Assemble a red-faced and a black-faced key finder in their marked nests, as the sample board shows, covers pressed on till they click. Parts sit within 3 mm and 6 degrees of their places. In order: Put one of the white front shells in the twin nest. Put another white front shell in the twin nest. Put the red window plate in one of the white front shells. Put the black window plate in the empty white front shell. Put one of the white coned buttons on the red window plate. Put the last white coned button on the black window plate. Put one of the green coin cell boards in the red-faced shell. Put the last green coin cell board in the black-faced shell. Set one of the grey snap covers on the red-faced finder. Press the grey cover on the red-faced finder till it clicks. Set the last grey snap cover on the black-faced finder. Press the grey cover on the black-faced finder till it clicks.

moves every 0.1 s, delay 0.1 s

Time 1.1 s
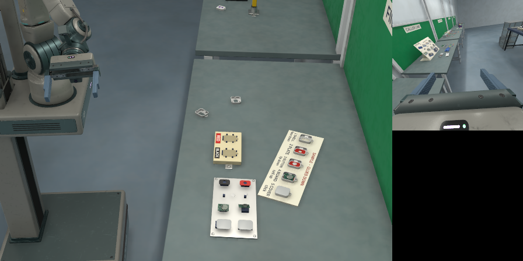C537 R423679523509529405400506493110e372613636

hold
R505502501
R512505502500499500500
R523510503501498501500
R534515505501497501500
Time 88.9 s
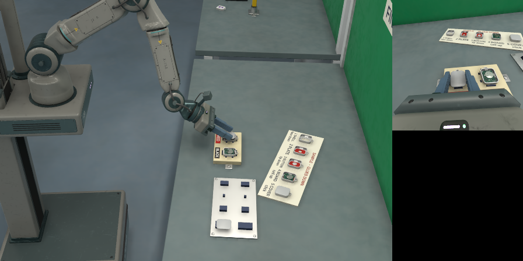C537 R532767601584554493492500400036e455657635

R502502500
R502501500
hold
hold
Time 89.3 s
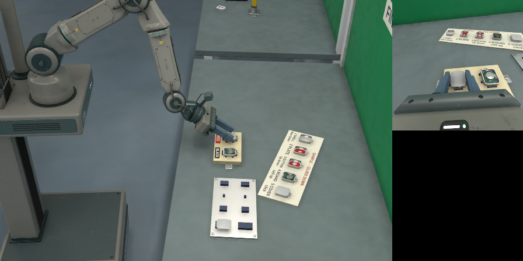C537 R533768601584554493492500400036e456658635

hold
R500500500500500500510
R500500500500500500505
hold
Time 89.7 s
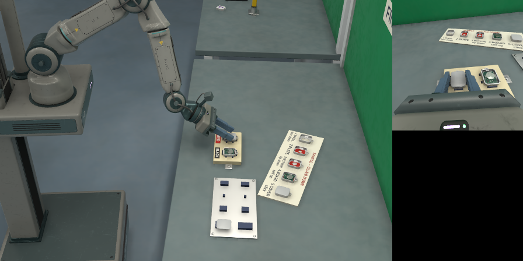C537 R533768601584554493492500400043e456658635

hold
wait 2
R500497500
R500495500500500500473
R500496500
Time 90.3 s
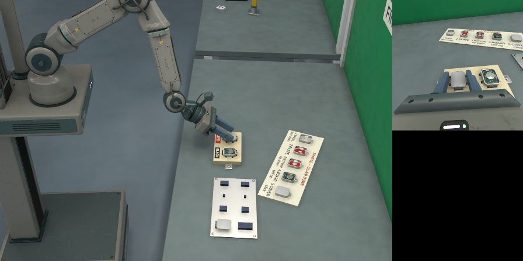C537 R533767601584554493492500400041e456658635

R500498500
hold
hold
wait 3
R498502500
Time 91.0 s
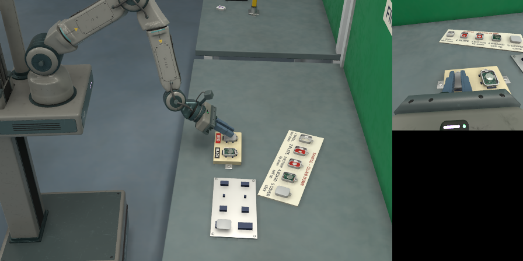C537 R533766601584554493492500400014e455657635

R497505500
R498507500
R500507500
R500509501
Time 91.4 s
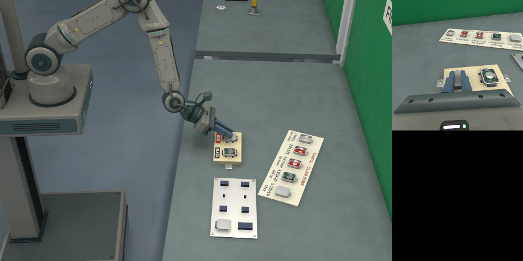C537 R533768601584554493492500400014e456658635

R499511500e505508505
R499512500
hold
hold
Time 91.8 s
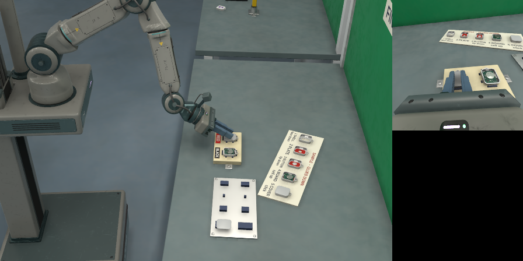C537 R533768601585552493492500400014e457659636

hold
R498503500
R498495498
R499483487
R498475473
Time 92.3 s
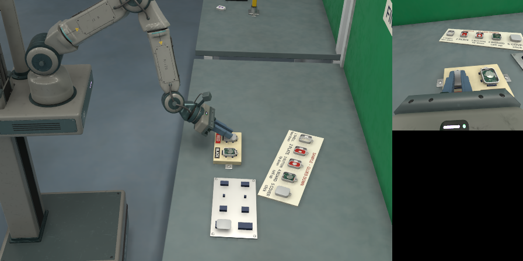C537 R532767601584554493492500400014e456658636

R496482459
R496493450501500500532
R496499446
R496500445500500500500
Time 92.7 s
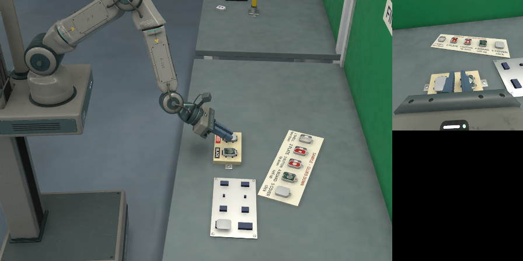C537 R531760582584554494492500400031e453655622

R496500446e497509463
R495501447
R495500446
R496500446
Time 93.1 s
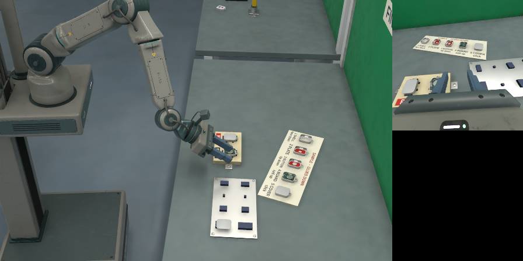C537 R529760561584554493492500400046e452658610

R495501446
R495501446
R495500446
R496500446
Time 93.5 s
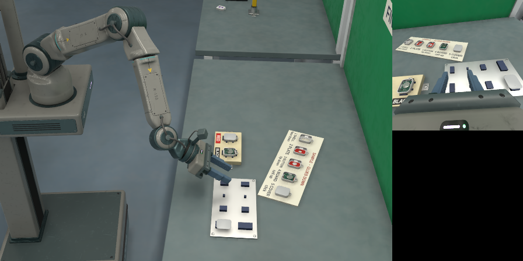C537 R527761538584555494492500400046e450665596

R495500446
R495501447
R496505450
R497510457
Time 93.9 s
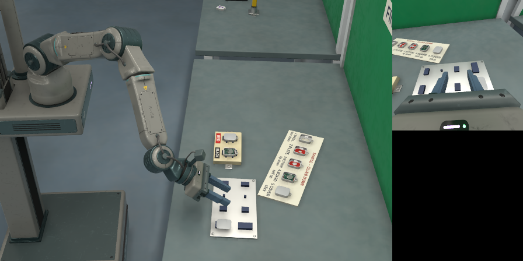C537 R525761515583555494493500400046e447675582

R497514473
R499515489
R500509498
hold
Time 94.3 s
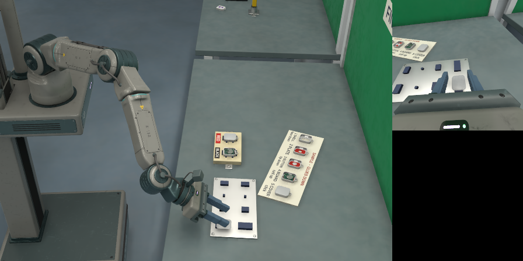C537 R524767503583555494493500400046e445687574

hold
hold
hold
hold
hold
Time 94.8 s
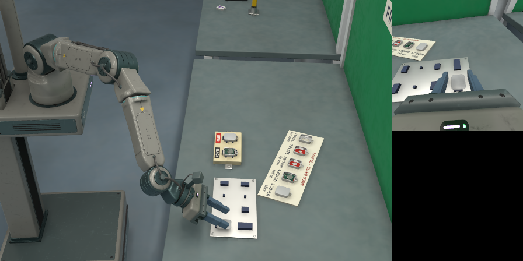C537 R524767502584555494493500400046e445687574

R500503500
R499505501
R499508501
R499508501
R499507500
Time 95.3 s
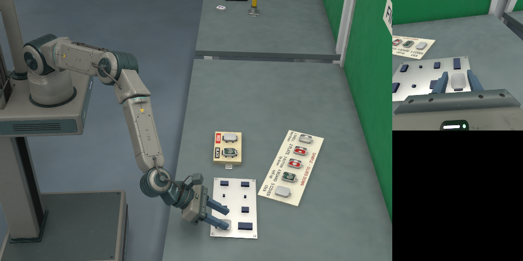C537 R524769503584555494492500400046e445688574

R499504500
R500502500
hold
hold
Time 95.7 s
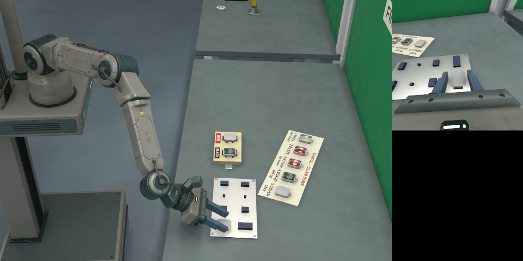C537 R523771503584555494493500400046e445689573

R500500500500499500496
hold
R499500500500500500500
R500499501500500500496
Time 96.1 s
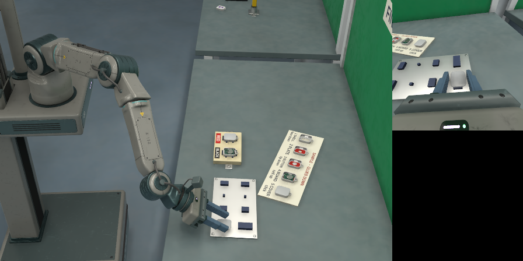C537 R523771503584555494493500400042e445690573

hold
R500500500500500500496
hold
R500500500500500500496
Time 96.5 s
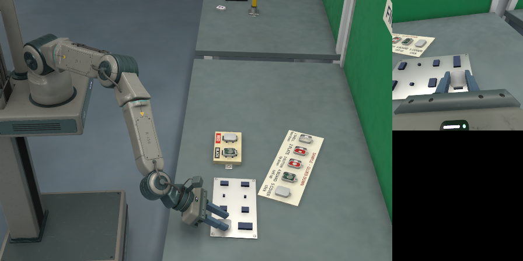C537 R523771503584555494493500400035e445690573

R500500500
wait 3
R500492500
R500484502
R502475514
